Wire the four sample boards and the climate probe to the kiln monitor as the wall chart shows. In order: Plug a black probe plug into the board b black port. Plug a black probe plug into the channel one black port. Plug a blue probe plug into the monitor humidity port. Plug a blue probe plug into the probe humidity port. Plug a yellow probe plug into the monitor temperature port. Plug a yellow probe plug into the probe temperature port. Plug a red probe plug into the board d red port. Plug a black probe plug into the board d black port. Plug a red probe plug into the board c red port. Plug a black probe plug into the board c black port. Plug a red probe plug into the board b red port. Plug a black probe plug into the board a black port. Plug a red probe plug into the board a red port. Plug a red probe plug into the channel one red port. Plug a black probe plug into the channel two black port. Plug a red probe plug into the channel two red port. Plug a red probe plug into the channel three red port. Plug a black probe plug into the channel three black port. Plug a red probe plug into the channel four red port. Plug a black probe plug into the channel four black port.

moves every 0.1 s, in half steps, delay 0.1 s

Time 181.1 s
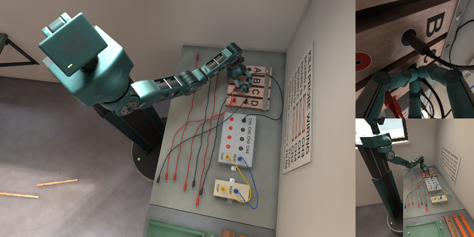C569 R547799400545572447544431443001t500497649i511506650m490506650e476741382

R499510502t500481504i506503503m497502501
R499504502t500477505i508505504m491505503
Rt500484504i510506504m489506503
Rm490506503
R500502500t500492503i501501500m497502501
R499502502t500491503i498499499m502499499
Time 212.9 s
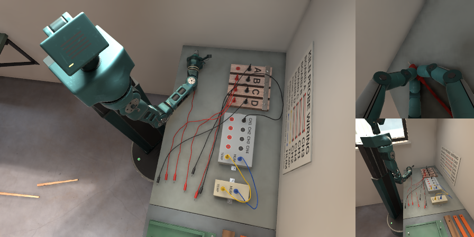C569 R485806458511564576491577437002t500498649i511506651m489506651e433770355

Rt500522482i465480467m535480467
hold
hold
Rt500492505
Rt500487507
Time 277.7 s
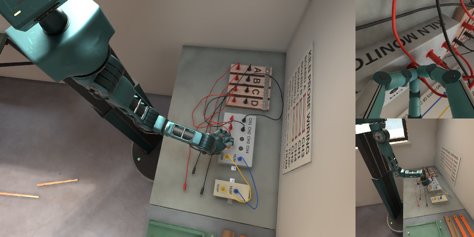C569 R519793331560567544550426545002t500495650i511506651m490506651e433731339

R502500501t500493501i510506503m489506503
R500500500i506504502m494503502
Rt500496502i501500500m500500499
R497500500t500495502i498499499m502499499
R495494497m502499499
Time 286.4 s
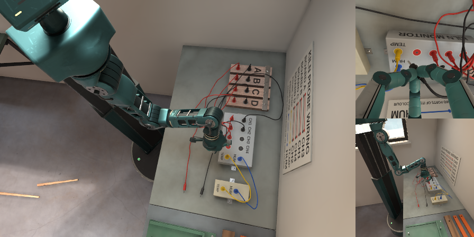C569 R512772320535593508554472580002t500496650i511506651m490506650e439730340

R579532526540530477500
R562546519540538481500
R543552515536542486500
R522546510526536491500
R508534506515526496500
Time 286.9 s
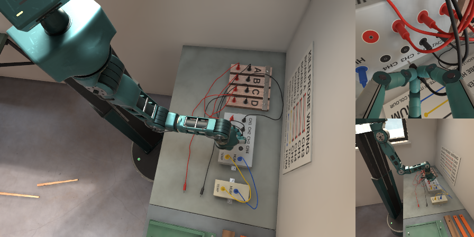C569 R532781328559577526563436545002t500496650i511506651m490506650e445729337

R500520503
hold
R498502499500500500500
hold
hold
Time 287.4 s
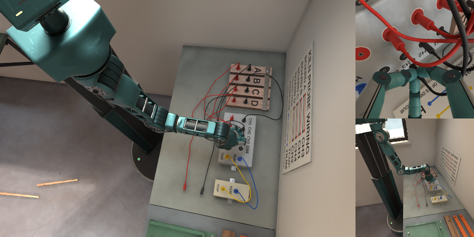C569 R533785329563574524566432533002t500496650i511506651m490506650e444729337

R500506500501500498500
R502512501
R500516500
R500514500
R500514500
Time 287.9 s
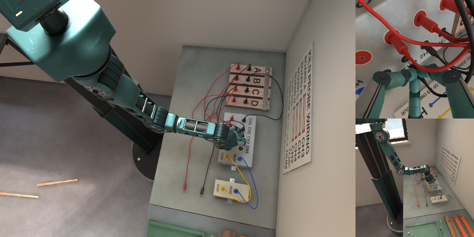C569 R533788329564573525565432533002t500496650i511506651m490506650e444729337

R500516500
R500510500
hold
hold
hold
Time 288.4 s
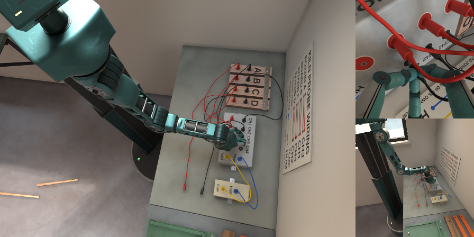C569 R533790329564573525565431533002t500496650i511506651m490506650e444729337

R498514499
R498522499
R497524500
R496524499t500504497
R497522500t500506496
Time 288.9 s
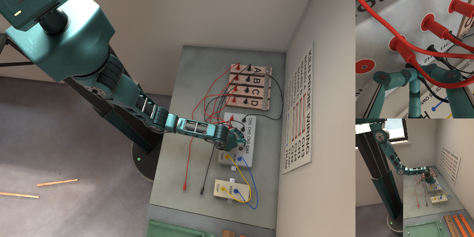C569 R533792329565572525564431533002t500496650i511506650m490506650e444729337

hold
Rt500503498
Rt500502499
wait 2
R497508500t500485503i502501501m497502501
R497502500t500484503i509505502m490506503
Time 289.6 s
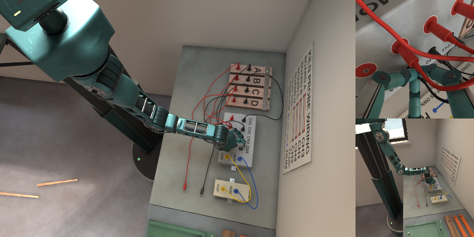C569 R533793329565572525564431533002t500496649i511506650m490506650e444729337

R498500499i510506503m489506503
R503498500500500500500i510506503m490506503
Rt500496502i502501501m498501501
R497498500i498499500m502499500
R494492498t500496502i497498499
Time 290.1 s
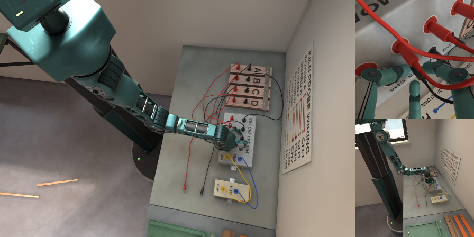C569 R533793329564573525565431533027t500482651i520512653m479512653e444729337

R489486495m502499499
R483474493t500499500
R474462492
R466450489t500501499m501500500
R461444485499498502500
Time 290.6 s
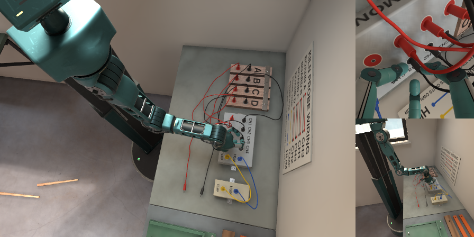C569 R529787327564573525565432533024t500479653i517510653m482510652e440730338

R459446481485492507500
R457456477470486515500
R449476469460484523500
R436494462454484531500
R428510457453486536500
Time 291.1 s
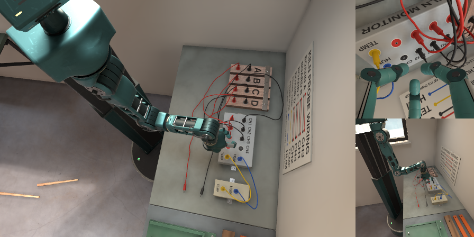C569 R516775321554583515568446550023t500480652i517510653m483510653e435731340

R424520454452488537500
R423530453454488538500
R426534456455486539500
R428538457455484539500
R428538457455484539500
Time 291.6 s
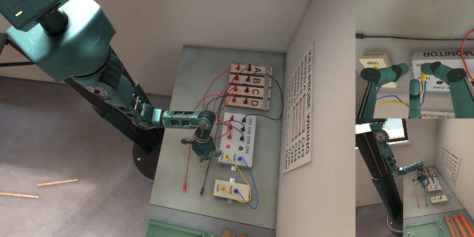C569 R495781308523595481570497572023t500480652i517510653m483510653e429731342

R428538457457482541500
R429536458459480542500
R432536457461478541500
R437538458462476540500
R444538461465472539500
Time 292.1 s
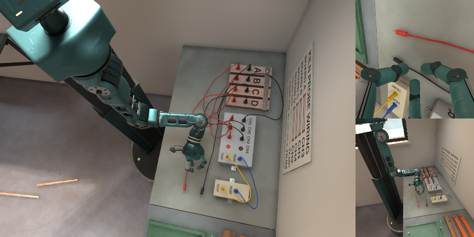C569 R475791295495584446547549573023t500480652i517510653m483510653e423732343

R455536463469470537500
R471530472477474530500
R485522482486480520500
R496512492493490510500
R500504497
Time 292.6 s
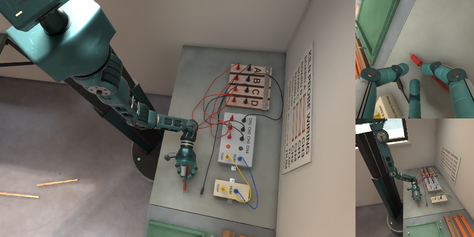C569 R465799286489565425511576564023t500480652i517510653m483510653e423732343

hold
hold
R496502485
R495508469
R494518464
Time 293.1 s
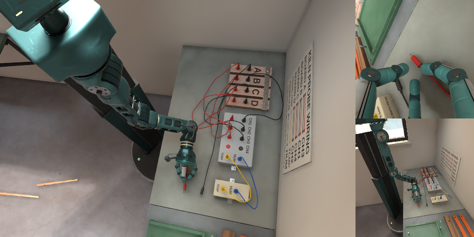C569 R465799284489564424509577564023t500480652i517510653m483510653e424732343

R497526466
R498530479
R499528492
R498516499
hold
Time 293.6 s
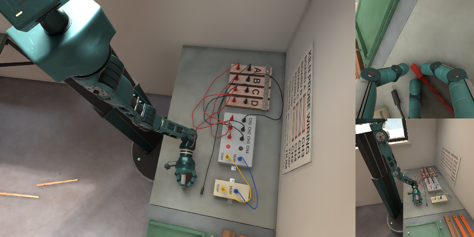C569 R463806277488564424509577563023t500480652i517510652m483510652e431731341

hold
Rt500508500i491495500m509495500
Rt500512500i483490491m517490491
Ri485491491m515491491
Ri488494492m512494492
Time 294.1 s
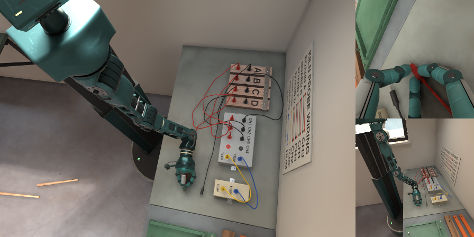C569 R463806277489564424509577564011t500487653i512507652m488507652e432731341

Ri488495493m512495493
Ri488495494m512495494
Rt500502500i488495494m512495494
hold
hold
hold
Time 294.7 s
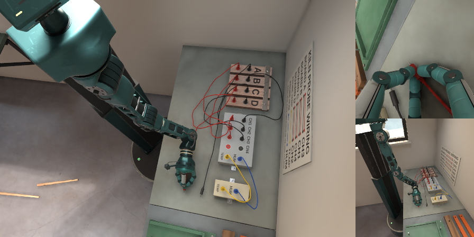C569 R463807277488564424509577564007t500492653i512507651m488507651e432731341

Rt500506497i495497498m505497498
Rt500519489i480488487m520488487
Rt500529479i467481472m533481472
Rt500528478i463479465m537479465
Rt500523482i463479465
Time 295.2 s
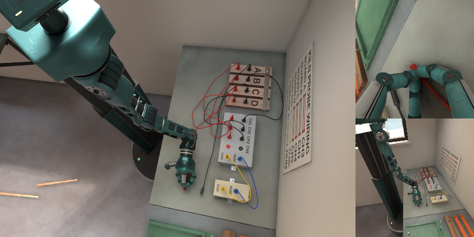C569 R464806277489564424510577563000t500500649i511506651m490506651e432731341

Rt500524481i465480467m535480467
Rt500523481
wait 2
Rt500497502
Rt500496503
Rt500495504
Rt500499501
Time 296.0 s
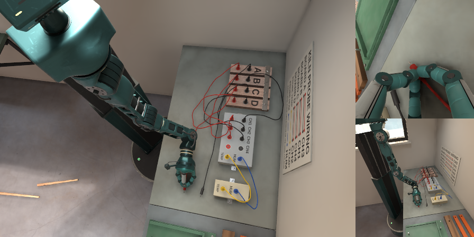C569 R464806277489564424510577563000t500498649i511506651m490506651e432731341

Rt500501499
Rt500502498
Rt500501499
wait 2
R500490500
R500474500501502498500
R503466502506512492500
R509466509513524485500
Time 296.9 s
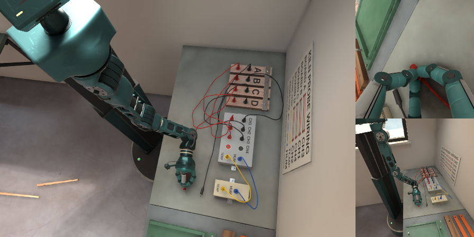C569 R464803277488564424510576564001t500498650i511506651m490506651e428732342

R528464522522530476500
R545462537531530470500
R558464550540526467500
R562466558543522467500
R566466563545518468500
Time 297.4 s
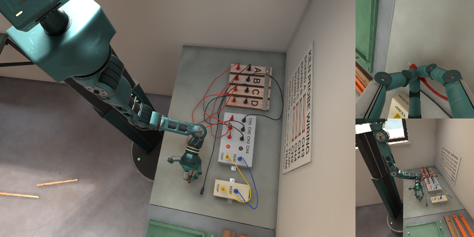C569 R473794286489583446542553573001t500498649i511506651m490506651e426732342

R566466566546516466500
R566466566547514467500
R565468565549512468500
R564468562551510470500
R565470558552508471500
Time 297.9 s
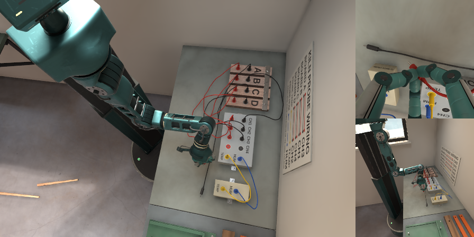C569 R491786305512598486562504578001t500498650i511506651m490506651e430731341

R567478551552506471500
R567486544552504471500
R566502531552504471500
R561516514549504471500
R544526497536504476500
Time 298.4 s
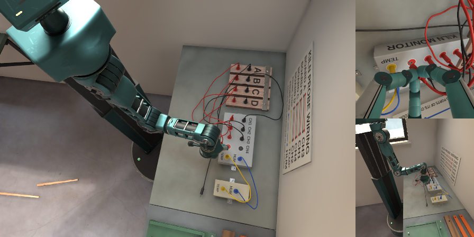C569 R509781320538587531560451564001t500498650i511506651m490506651e437730337

R525530486523502482500
R511522488511500491500
hold
hold
hold
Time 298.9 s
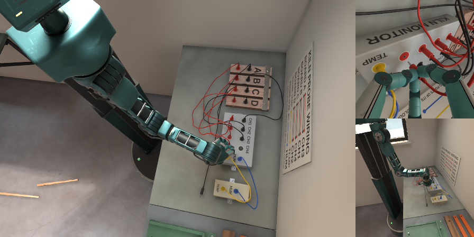C569 R517785319549573547552432552001t500498650i510506651m490506651e440729333

hold
hold
R500508500
R500514500500500503500
R500514500
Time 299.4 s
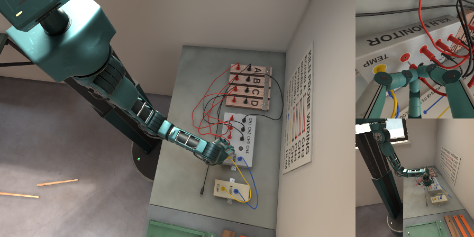C569 R516787319549574546553433552001t500498650i510506651m490506651e440729333

R500512500
R500514500
R500516500
R500510500
hold
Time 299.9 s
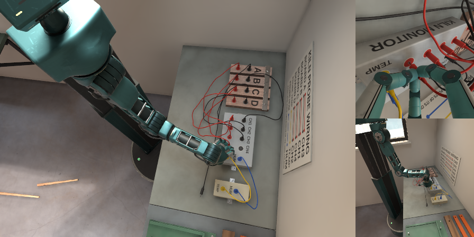C569 R517790319548574547553433552001t500498650i510506651m490506651e441729333

hold
hold
R500514500
R498522499
R498522499
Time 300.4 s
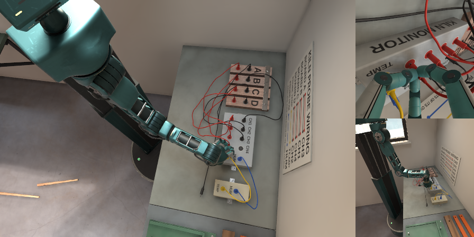C569 R517791319549574547553432552001t500498649i511506651m490506651e441729333

R497522500
R497522500
hold
hold
R497508500i480488486m520488486
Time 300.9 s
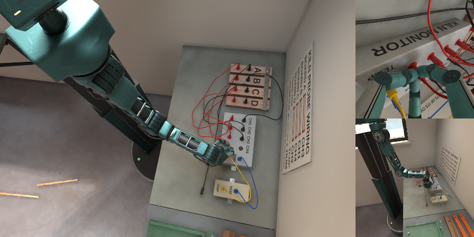C569 R516793319549573547552432551001t500498649i511506651m490506651e441729333

R497502500t500501500i499500500m501500500
R500500500t500499500i501500500m499500500
R500500500t500498500i502501500m499501500
Rt500497500i502501500m499501500
R500498500t500496500i502501500m498501500
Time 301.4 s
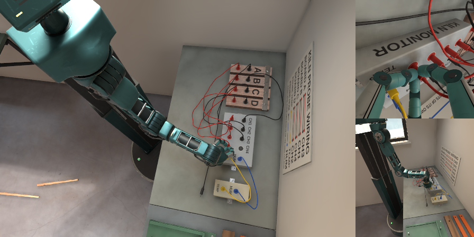C569 R516793319548574547553433552004t500496649i512507651m488507651e441729333

R497492498t500488501i507504500m493504500
R493484493t500488502i507504501m491505501
R486472488t500490502i504502501m495503501
R481462482i500500501m500500501
R474450477t500497501
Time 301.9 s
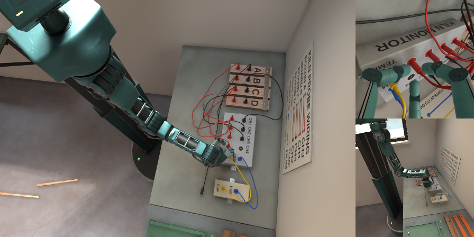C569 R514788317548574546553433552024t500482652i519511652m481511652e439729333

R470444474499498502500i498499500
R473452476485494507500
R478464480469490510500
R475476480458488515500
R470486477452488520500
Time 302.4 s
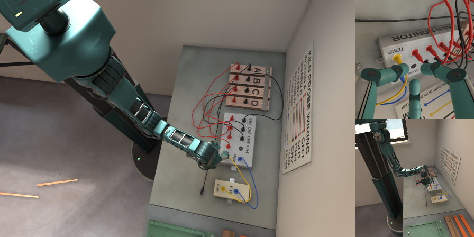C569 R507776310542583536554445564023t500480652i517510652m483510653e437730334

R468500473450488523500
R467510470450488523500
R469518471450488523500
R472524471448486525500
R472528471451486524500
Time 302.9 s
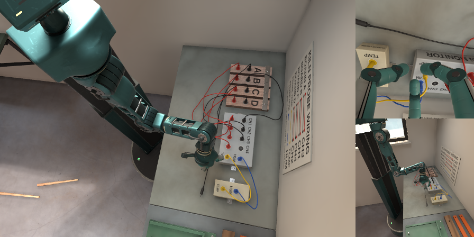C569 R497778301521598496551493585023t500480652i517510652m483510653e433731339

R472530471451484524500
R473532469451482524500
R471534468452480523500
R471534468454478524500
R474536464454476524500
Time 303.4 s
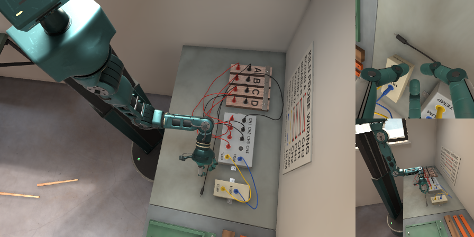C569 R489786291503589455533542585023t500480652i517510652m483510653e429731342

R477544460456474525500
R484550457461472524500
R492544463473476520500
R498534474485482514500
R499518487
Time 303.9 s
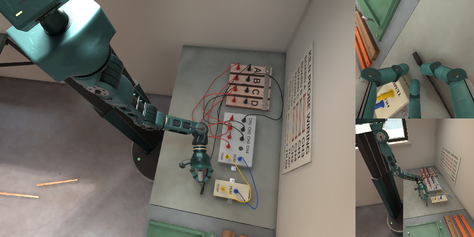C569 R485797280500569428502572569023t500480652i517510652m483510653e432731342

R501506496499498502500
hold
hold
R498504486
R499510470
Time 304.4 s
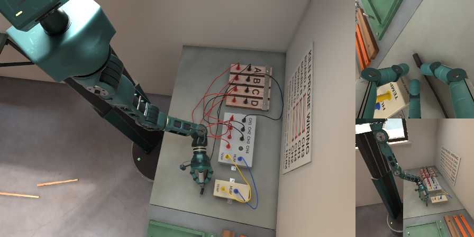C569 R485799279501568427499573568023t500480652i517510652m483510653e434731341

R500520466
R502528470
R502530480
R501528491
R500516497
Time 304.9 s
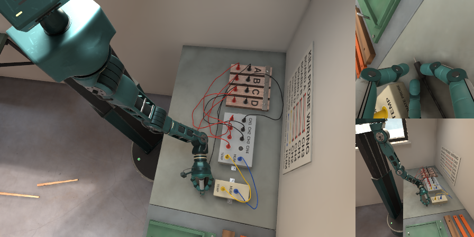C569 R485805271501568427499573568023t500480652i517510652m483510653e441729338

R500506500
hold
Ri501501501
Rm498501501
Rt500510500i491495500m509495500
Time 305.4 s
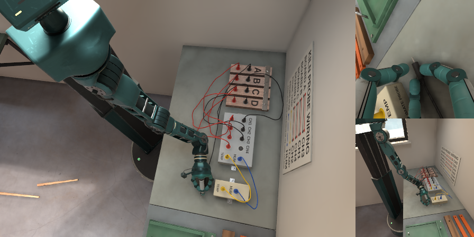C569 R485806271501568427499573568021t500480652i516509652m484509652e445728337

Rt500511500i483490491m517490491
Ri486492492m515491491
Ri488494493m512494492
Ri489495493m511495493
Rt500502500i489495494m511495494
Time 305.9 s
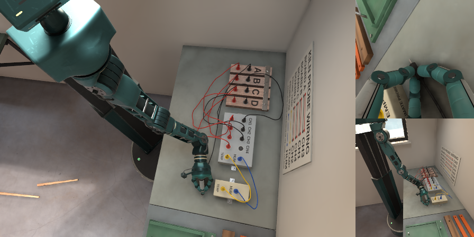C569 R485807271501568427499573568008t500491652i512507651m488507651e445728337

Rm511495494
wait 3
Rt500512493i487493493m512493493
Rt500524484i473485480m526485481
Rt500531476i463479466m536479467
Rt500525480i463479465
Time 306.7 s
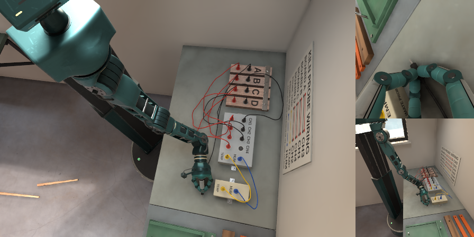C569 R485806271501568427499573568001t500499649i511506651m490506650e445728337

Rt500524481i465480467m533481469
hold
hold
Rt500494503
Rt500492505
Rt500489506
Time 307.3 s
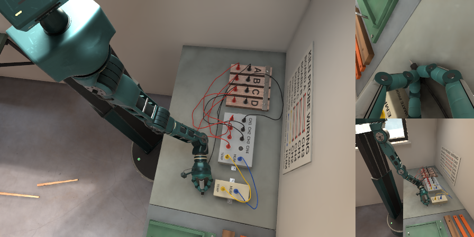C569 R485806271501568427499573568000t500500648i511506651m490506650e445728337

Rt500497502
Rt500503498
Rt500506497
hold
Rt500504497
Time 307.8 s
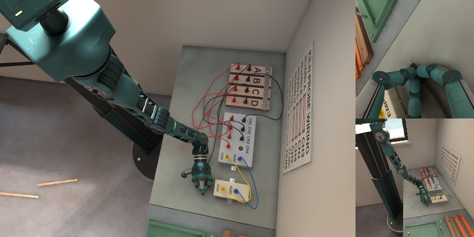C569 R485806271501568427499573568003t500494651i510506651m490506650e445728337

Rt500507496
Rt500509494
Rt500511493
Rt500511493
R497500500t500511493
R498488499
R498472499500502497500
R497454505498510486500
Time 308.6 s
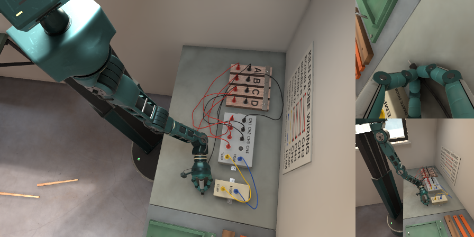C569 R485805271501568427499573568001t500498649i510506651m490506650e443729337

R496442512497518473500
R507432522501526460500
R519430533509530452500
R535436544518528449500
R548444550526524450500
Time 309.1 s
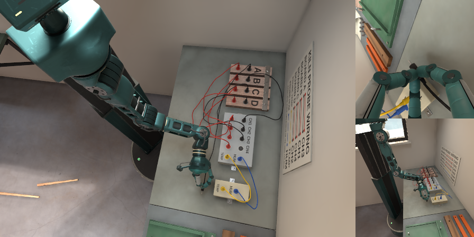C569 R487790276507569428532567567001t500498649i510506651m490506650e431731341

R557450555532522451500
R562454558536520452500
R564456562538518453500
R564460562541518455500
R564462562544518458500
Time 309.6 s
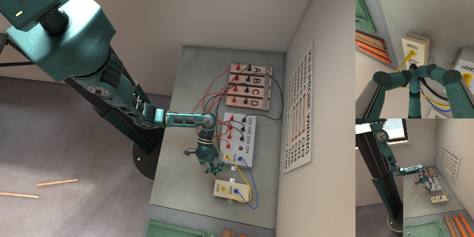C569 R502776292528580447567523570001t500498649i510506651m490506650e432731342

R564464559545516461500
R562470558546516462500
R561476555548516463500
R560492550550514464500
R556514542551514465500
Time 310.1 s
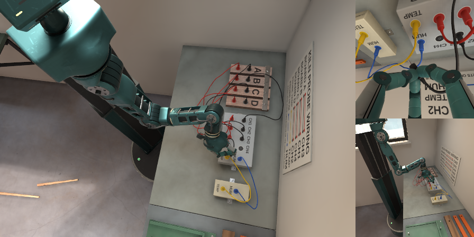C569 R519768309553581476576468556001t500498649i510506651m490506650e439730341

R544554531552514471500
R532584520552514475500
R515582510539512483500
R500562503523510492500
R496534499510504497500
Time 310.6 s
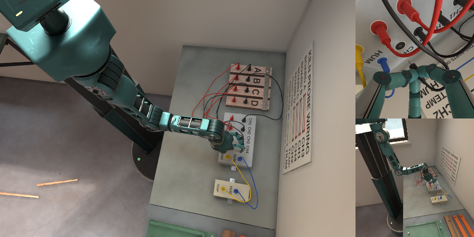C569 R531781318571571501569431523001t500498648i510506651m490506650e438730339

R497512498
hold
R498502499500500500500
hold
hold
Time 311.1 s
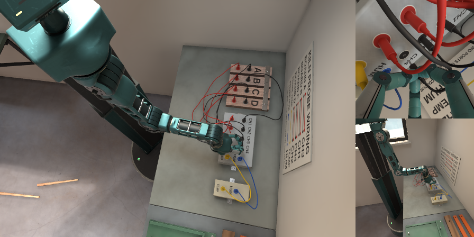C569 R530786318572569503568429519001t500498648i510506651m490506650e438730339

R500506500500500503500
R502512501499500504500
R502512501499500504500
R500514500
R500516500
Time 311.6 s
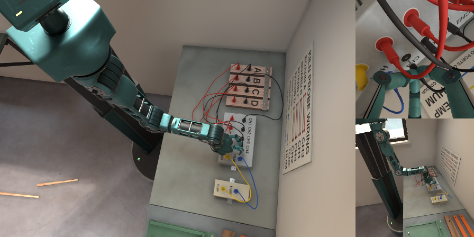C569 R530788318570571503569431519001t500498648i510506651m490506650e439730338

R500516500
hold
Rt500499501
R500504500
hold
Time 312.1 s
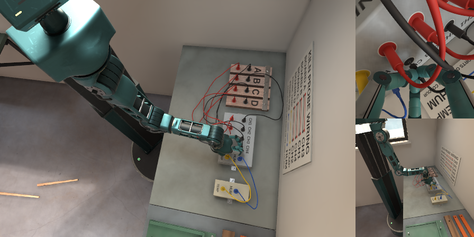C569 R530790318570571503569431519001t500497649i510506651m490506650e439730338

Rt500501500
Rt500503499
Rt500505498
hold
hold
